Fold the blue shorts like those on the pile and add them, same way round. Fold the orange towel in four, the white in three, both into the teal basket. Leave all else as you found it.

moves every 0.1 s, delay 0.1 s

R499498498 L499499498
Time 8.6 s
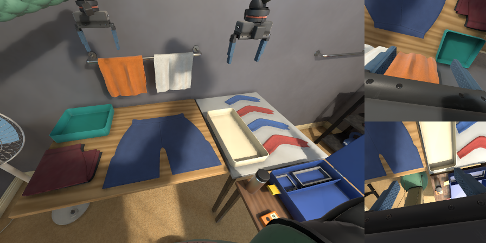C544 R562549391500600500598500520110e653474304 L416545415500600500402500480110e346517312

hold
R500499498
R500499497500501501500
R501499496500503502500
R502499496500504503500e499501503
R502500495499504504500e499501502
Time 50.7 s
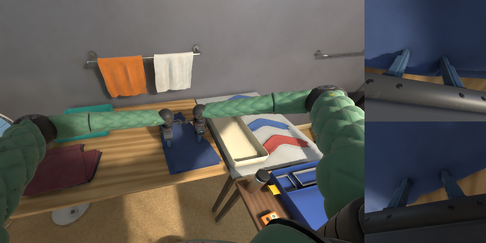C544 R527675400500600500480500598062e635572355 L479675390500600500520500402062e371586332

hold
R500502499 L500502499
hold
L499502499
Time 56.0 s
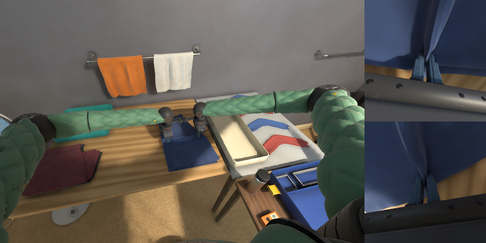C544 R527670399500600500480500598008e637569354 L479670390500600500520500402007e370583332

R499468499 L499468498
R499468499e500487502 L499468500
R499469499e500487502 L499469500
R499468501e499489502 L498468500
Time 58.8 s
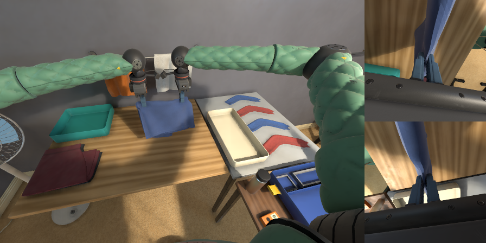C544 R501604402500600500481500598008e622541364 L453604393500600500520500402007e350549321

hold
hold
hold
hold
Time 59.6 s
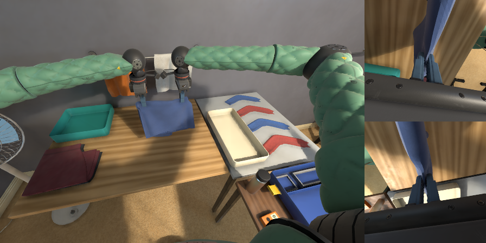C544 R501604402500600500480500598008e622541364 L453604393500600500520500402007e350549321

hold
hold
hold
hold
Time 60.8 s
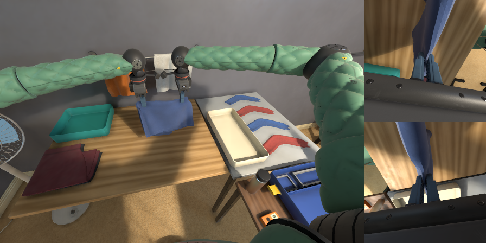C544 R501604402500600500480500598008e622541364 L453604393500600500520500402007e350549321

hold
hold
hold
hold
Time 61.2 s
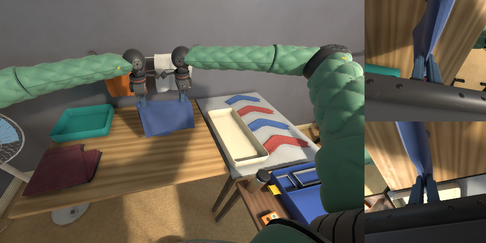C544 R501604402500600500480500598008e622541364 L453604393500600500520500402007e350549321

hold
hold
hold
hold
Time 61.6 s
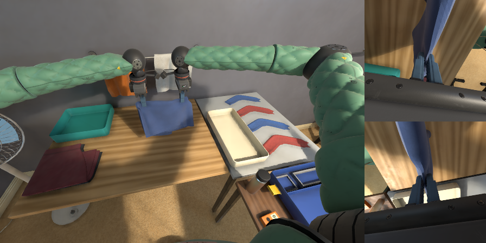C544 R501604402500600500480500598008e622541364 L453604393500600500520500402007e350549321

hold
hold
hold
hold
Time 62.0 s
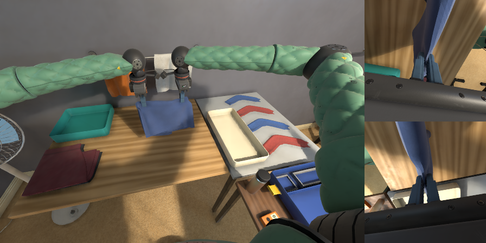C544 R501604402500600500480500598008e622541364 L453604393500600500520500402007e350549321

hold
hold
hold
hold
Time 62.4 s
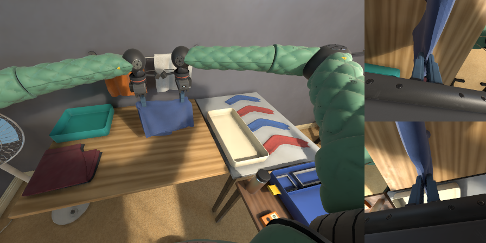C544 R501604402500600500480500598008e622541364 L453604393500600500520500402007e350549321

hold
hold
hold
R498498498 L498498498
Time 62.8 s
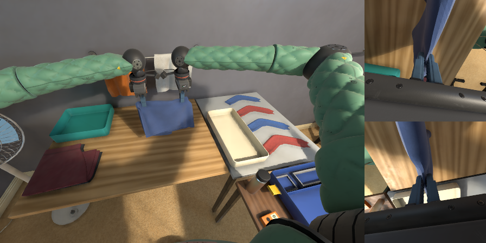C544 R501604402500600500480500598008e622541364 L453604393500600500520500402007e350549321

R495498498 L495497498
R491497497 L490497497
R486497496 L485497496
R480497495 L480497495
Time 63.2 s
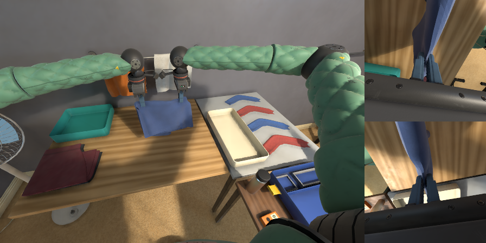C544 R499604402500600500480500598008e620541365 L451603392499600500520500402007e348549319

R475496495 L476497495
R470496494e469499513 L470497494
R467496493e467498513 L466497493
R463496493e462502514 L462496493
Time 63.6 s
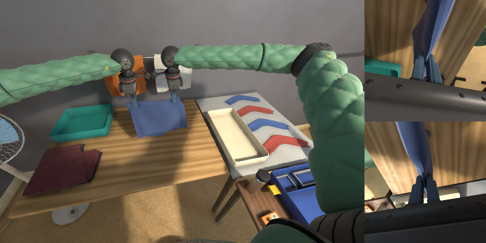C544 R487603400501600500481501598008e608540370 L439603391500600500520500402007e339549310

R462496493e462503513 L462496493
R461497493e461503512 L461496493
R461497494e459503511 L461497493
R461497494e458504510 L461497494
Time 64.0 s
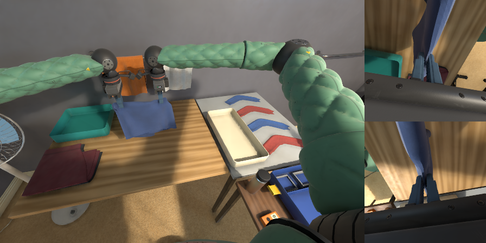C544 R470602398501600500481501598008e592539376 L422602388500600500520500402007e330549298

R463496494e461502508 L462497494
R462497494e459503507 L462497494
R462497494e458505506 L462497494
R463498494e457506505 L462497495
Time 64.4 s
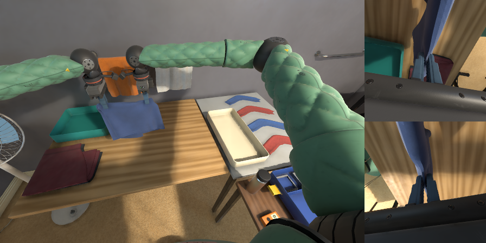C544 R455602396501600500481501598008e580538378 L407602386500600500520500402007e325549290

R463498495501499501500e459503503 L463497495
R462498495 L463498495
R462497495 L462498495
R463497494 L462497495e493500484
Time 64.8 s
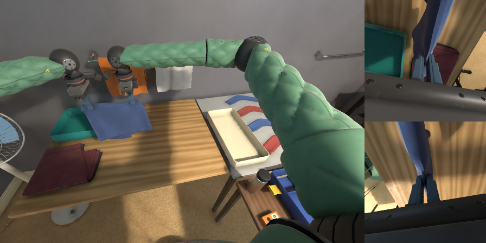C544 R435601394500600500480500598008e559538380 L387601384500600500520500402007e318550277

R463499494e456505498 L463497495e494500484
R463498495e456503496 L462497495e493502486
R462498495e454505495 L461498495500500500500e495503486
R462499495e455507493 L462498495e494503489
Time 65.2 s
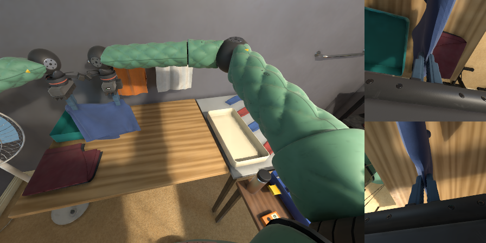C544 R418601392500600500480500598008e542539378 L370602383500600500520500402007e315549267

R461498495e452508492 L461497496
R462499496e452508490 L462498496
R462499497e452508488 L462498497
R462499497e450509486 L462499497
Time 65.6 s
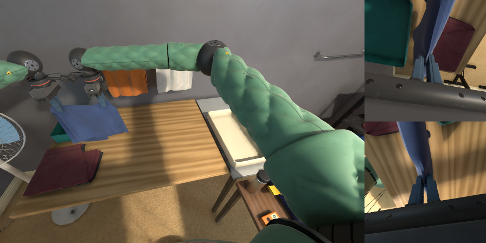C544 R401602391500600500480500598008e525541375 L353602382501600500520500402007e313550260

R462498497e449508484 L461498498
R462500497e450507481 L461500497
R463500497 L464500497
R464499497 L465500497
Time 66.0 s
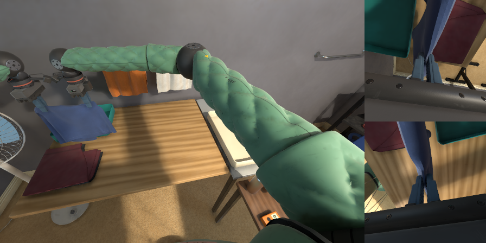C544 R383602390500600500480500598008e507541369 L335602381501600500520500402007e312550256

R467500496 L466500496
R473502496 L472502496
R478503496 L477502496
R483504497e466510480 L483503497e500502505
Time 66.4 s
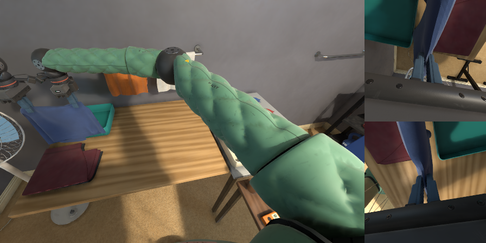C544 R369603389500600500480500598008e493544362 L321604380501600500520500402007e311551253

R488504497e471507482 L488504497e500500506
R492502497 L492503497
R496501497 L496500498
L499498499
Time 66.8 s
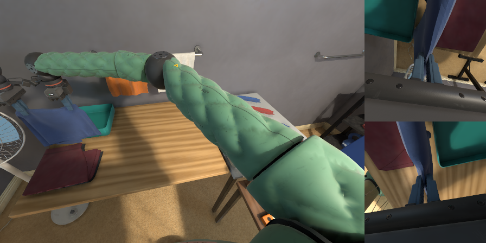C544 R363606388500600500480500598008e488544359 L316607379500600500520500402007e311551252

hold
R502498499
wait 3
R502498499 L502497499
R503497499 L503497500
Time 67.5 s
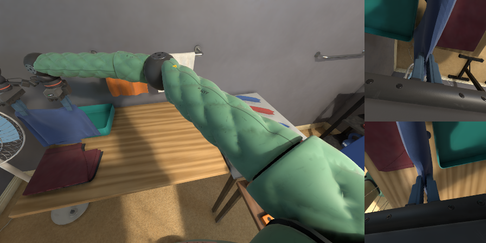C544 R363606389500600500480500598008e488545359 L315607379500600500520500402007e311551252

hold
R503498499 L502497499
hold
R502498499
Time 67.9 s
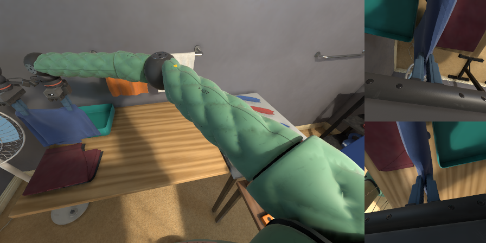C544 R364606388500600500480500598008e489545359 L316607379500600500520500402007e311551252

hold
R502498498 L502498498501500500500
R502500497501500500500 L502500497
R503504495502500500500 L502502494502500501500
R503508491504500501500 L503506490504500501500
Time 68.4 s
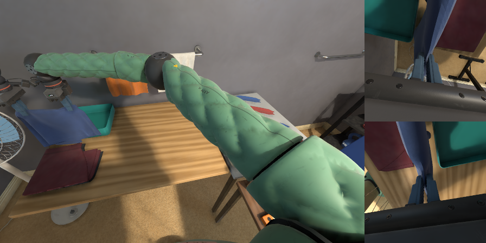C544 R364607388500600501480499598008e489545359 L316607379500600501520501402007e311551250

R504510487506500502500 L503509486506500501500
R505510484507500502500 L504509483507500502500
R505510482506500501500 L506508481507500502500
R505509481506500501500 L506509480506500501500
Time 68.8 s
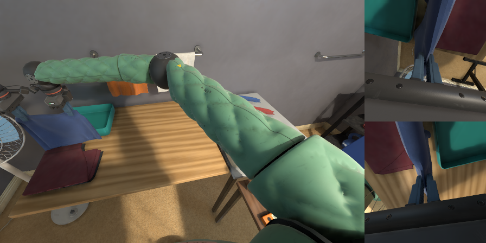C544 R365613382498599510480490597008e493545362 L317612373498599510520510403007e309553238

R505508480506500501500e496501497 L505509480506500501500
R506507480506500501500 L505507480506500501500
R506507479506500501500 L506507480506500501500
R506508479506500501500 L505507479506501501500
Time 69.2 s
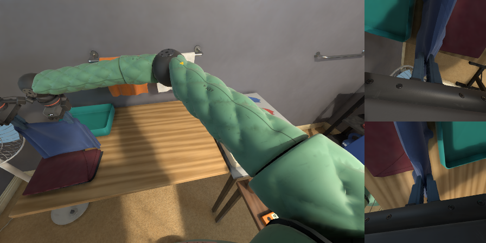C544 R367617374496598519480481596008e495543363 L319617364496598519520519404007e308554226

R505508480506500502500 L505507480506501501500
R505508480506500502500 L505509480506500502500
R506510481506500501500 L506510481507500502500
R505510481506500501500e490501494 L505510482507500501500
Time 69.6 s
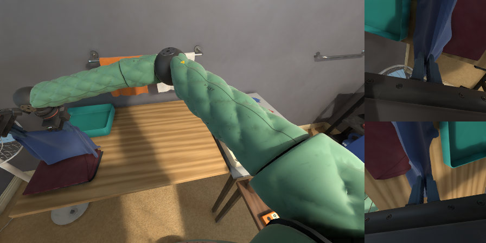C544 R368622366494596528481471594008e496542364 L320622356494596528519529406007e308554214

R505511481506500501500 L505511481506500501500
R505511482506500501500 L505511481506500501500
R505512482506500501500 L505512482506500501500
R505513482507500501500 L505512482507500501500
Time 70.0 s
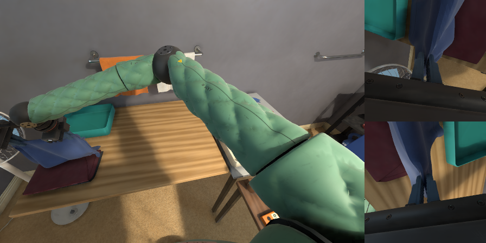C544 R370627358493593537482462591008e494541363 L322627348493593537518538409007e309553203

R505513482507500501500 L505512483507500501500
R505513483506500501500 L504513482506500502500
R505514483506500502500e486507492 L505514483506500502500
R505515483506500502500e485506491 L505514484507500501500
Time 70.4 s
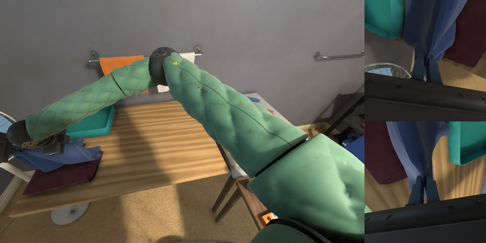C544 R371634351491589546482454587008e490542361 L323634341491588546517547413007e311552194

R504515484506500501500e487512492 L505514484507500501500
R505515485506500501500e490527495 L504515484506500501500
R504516484506500501500e492534497 L504516485506500501500
R504516486507500501497e493538496 L504516486506500502500e501499498
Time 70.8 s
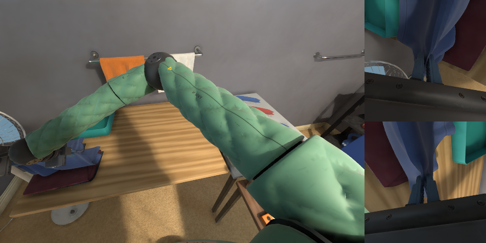C543 R373642344489584553483446582008e488550360 L325642334489584554517555418007e312551187

R504516486507500501500e495538495 L504516487506500502500e501502495
R505517486506500502500e495541494 L504517485506500501500e503504494
R504516487506500502500e495539493 L503515486506500501500
R504517487506500501500e496539492 L504517487506500501500
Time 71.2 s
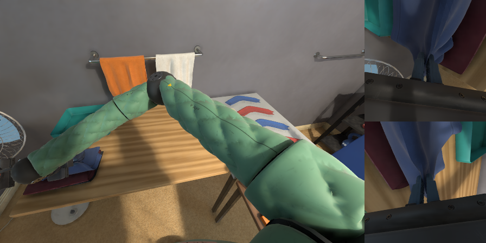C543 R374650338488579561484438577007e487565359 L326650329488578561516562423007e314551182

R504519487505500501500e494536490 L504519487505500501500
R503519488505500501500 L504518488505500501500
R503517490505500501500e490519489 L503517489504500501500
R503516490504500501500e496529490 L503517490503500501500
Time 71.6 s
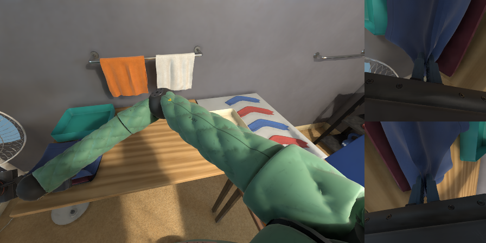C543 R375659333486574566485432572007e485577356 L327658324487573567515568428007e314552181

R503512493503500501500e498530491 L503512493503500501500
R503508495e498520493 L502507495
R502504497501500500500e496508495 L502504497501500500500e499506503
hold
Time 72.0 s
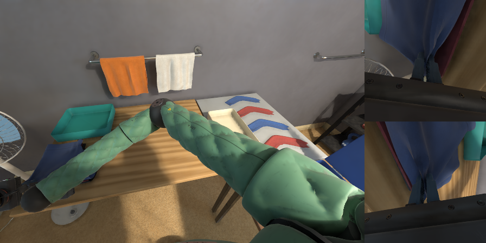C543 R375663331486571569486430570007e486584354 L328663321486571569514570430007e314554180

hold
hold
hold
R501497501 L500496500
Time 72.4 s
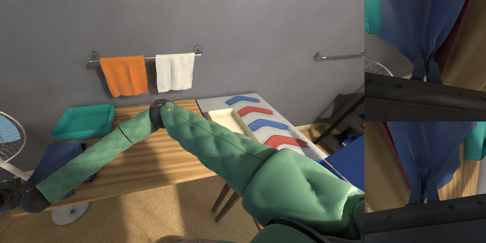C543 R375664331486571569486430570007e486584354 L328664321486571569514571431007e314554180

R501494503 L500494502
R500490506 L499491505
R498487509500500500500 L498486509499500500500
R498483512499500500500 L497482512
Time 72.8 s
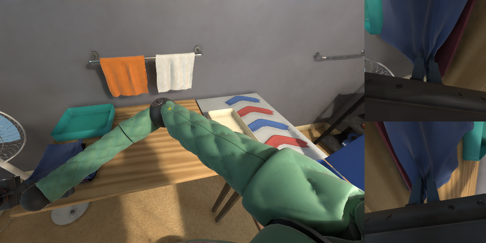C543 R375661333486571569486430570007e487582356 L327661323487571569514570430007e314553181

R497479515498500500500 L497479514499499500500
R497478515 L497478515498499500500
R497477516499501500500 L497477516498500500500
R497478516498501500500e501488503 L497477516498500500500
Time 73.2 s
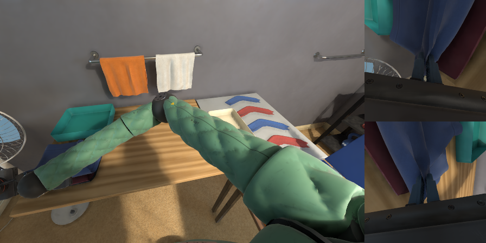C543 R373653339486573567486432572007e489577358 L325653329486573567515568428007e313552183

R497479516498500500500 L497478516498500500500
R497478517497500499500 L497478517497500500500
R498479516496500499500 L497478517496500500500
R498478516496500500500 L497478517496500499500
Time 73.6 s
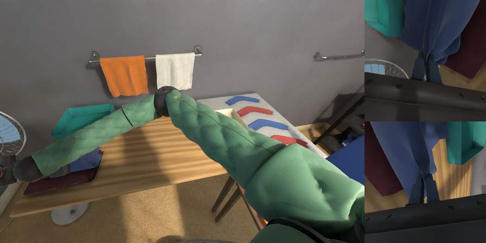C543 R371644347488576563485435575007e492572361 L324644337487576563515565425007e312552188

R498478517496500499500 L498478517496500499500
R498478517496500499500 L498478516496499499500
R497479517496500500500 L497478517496499499500
R498480517496500499500 L497480518495500500500
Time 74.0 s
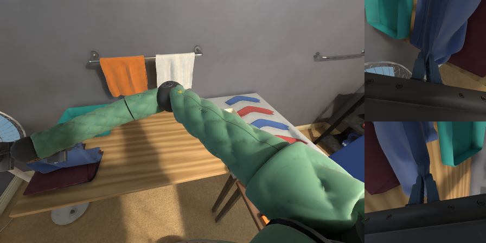C544 R370635354489581558485441579007e495569363 L322636344488581558517559421007e310553194

R497480518496500499500e499493500 L497481518495500500500
R497482519495500499500e499492500 L497481519496500499500
R497482520495500499500 L497481520495500499500
R498482520495500499500 L497482520495500499500
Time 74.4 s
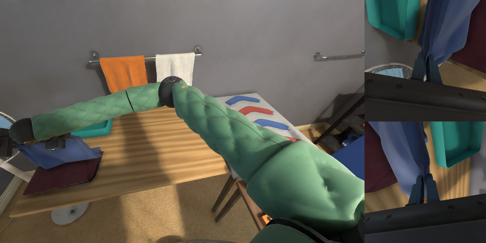C544 R368628363490585552483447583007e496564364 L320628353489585552517553417007e309553203

R497483521495500499500 L496483520495500499500
R497485521495500499500 L496484521495500500500
R497485521495500500500 L497484522494500500500
R498486521495500499500e494503496 L497485521494500499500e498498536
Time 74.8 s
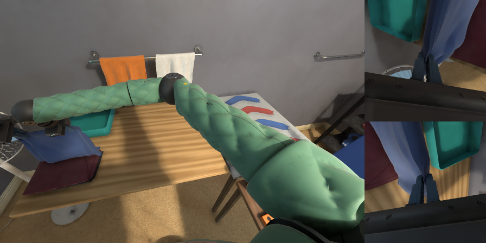C544 R366621372491589545483454587007e497563364 L318622362491589545518546413007e308554215

R497486520495500499500e489499494 L497486521495499499500
R497488517496500499500e488497493 L497487518496500500500
R499490514497500500500e489498494 L498491513497500500500e499502526
R500494508498500500500 L499494508498500500500e500505519
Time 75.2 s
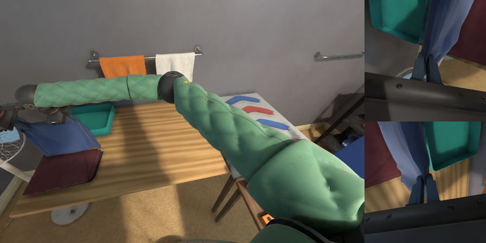C544 R364618381492592539482461590007e496562364 L316618371492592538518539410007e308553224

R500495505 L500495505499500500500
hold
hold
hold
